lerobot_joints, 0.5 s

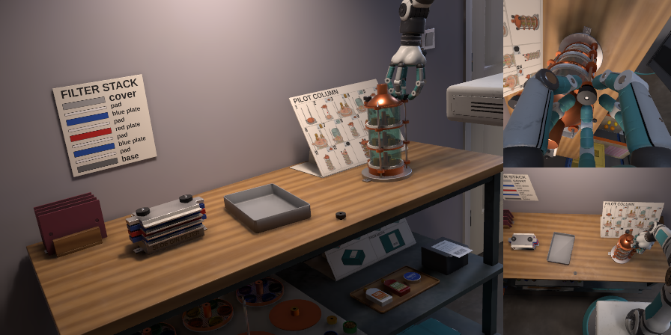R joints 10 16 120 12 42 -161, 513 -43 256, 7 13 -99, -79 61 3, 34, tips 0 -25 147, 24 -7 146, 15 20 147, -15 20 146, -24 -8 146. Torso joints 797. Base. Camera -537 1117 515, 84 -46 -28, -51 -85 -12
{"j1.pos": 9.9, "j2.pos": 16.1, "j3.pos": 120.4, "j4.pos": 12.2, "j5.pos": 41.6, "j6.pos": -161.0, "grip.pos": 22, "thumb_x.pos": 0.0, "thumb_y.pos": -25.2, "thumb_z.pos": 146.6, "index_x.pos": 23.6, "index_y.pos": -7.4, "index_z.pos": 146.2, "middle_x.pos": 14.9, "middle_y.pos": 20.2, "middle_z.pos": 146.7, "ring_x.pos": -15.1, "ring_y.pos": 20.1, "ring_z.pos": 146.3, "little_x.pos": -23.9, "little_y.pos": -8.0, "little_z.pos": 146.4, "t1.pos": 797.0, "forward.pos": 0.0, "left.pos": 0.0, "turn_left.pos": 0.0}

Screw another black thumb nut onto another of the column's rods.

{"j1.pos": 9.9, "j2.pos": 15.9, "j3.pos": 120.7, "j4.pos": 12.3, "j5.pos": 41.1, "j6.pos": -148.0, "grip.pos": 13, "thumb_x.pos": 0.0, "thumb_y.pos": -17.9, "thumb_z.pos": 145.7, "index_x.pos": 17.8, "index_y.pos": -5.8, "index_z.pos": 145.3, "middle_x.pos": 9.6, "middle_y.pos": 14.3, "middle_z.pos": 144.9, "ring_x.pos": -11.1, "ring_y.pos": 15.1, "ring_z.pos": 145.4, "little_x.pos": -18.1, "little_y.pos": -5.6, "little_z.pos": 145.5, "t1.pos": 797.0, "forward.pos": 0.0, "left.pos": 0.1, "turn_left.pos": 0.0}
